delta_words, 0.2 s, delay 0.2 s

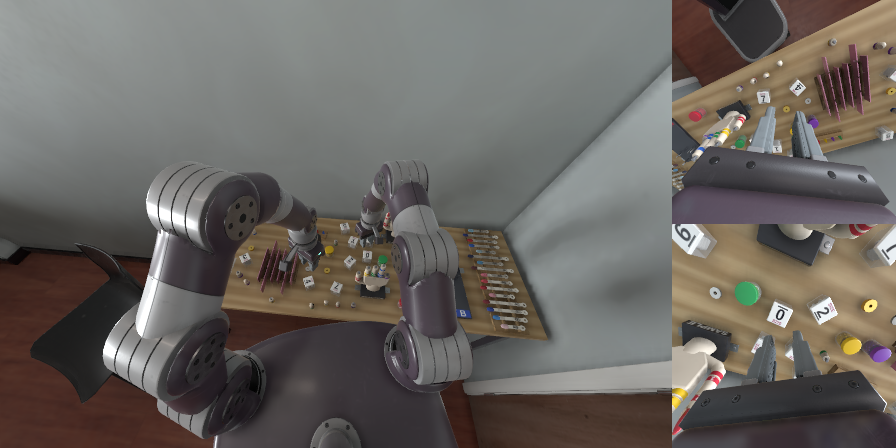R 125 773 503, 1 100 -1, -90 0 -43, 26. L -82 628 330, 0 100 0, -78 0 63, 26. Base. Camera 899, 0 79 61, 100 0 0

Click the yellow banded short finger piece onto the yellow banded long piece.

R left 95 down 45 away 55 cw 11 L left 83 down 87 near 11 ccw 37 B500500500
